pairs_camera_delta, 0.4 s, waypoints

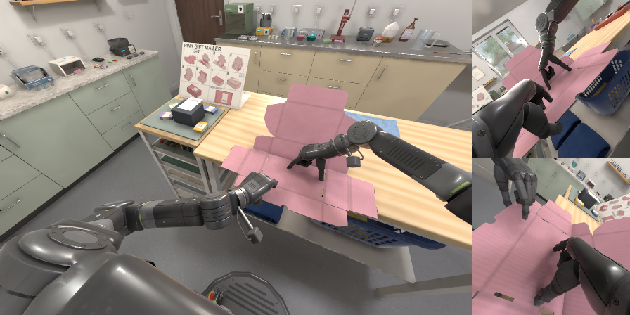R 252 54 610, -2 73 68, -89 -33 32, 72, tips 15 -14 122, 15 104 124, 6 43 74, -10 40 66, -21 39 60. L 106 119 551, 39 35 85, -64 77 -2, 32, tips 15 -13 124, 15 -77 125, 6 -44 75, -10 -40 66, -22 -39 59. Base. Head 24 44. Camera 1354, -2 -68 -73

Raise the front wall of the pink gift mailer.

R: position x=+2 y=+7 z=+5 rotation rx=-0.3 ry=+0.2 rz=+0.0 grip=-16 thumb thumb_x=-1 thumb_y=+7 thumb_z=+2 index index_x=+1 index_y=-11 index_z=+3 middle middle_x=+0 middle_y=+0 middle_z=+0 ring ring_x=+0 ring_y=+0 ring_z=+0 little little_x=+0 little_y=+0 little_z=+0 | L: position x=+9 y=-43 z=-16 rotation rx=-2.6 ry=-2.3 rz=+2.1 grip=-13 thumb thumb_x=+0 thumb_y=-6 thumb_z=+0 index index_x=+0 index_y=+0 index_z=+0 middle middle_x=+0 middle_y=+0 middle_z=+0 ring ring_x=+0 ring_y=+1 ring_z=+0 little little_x=+1 little_y=+0 little_z=+0 | base forward=+0 left=+0 turn_left=+0.0
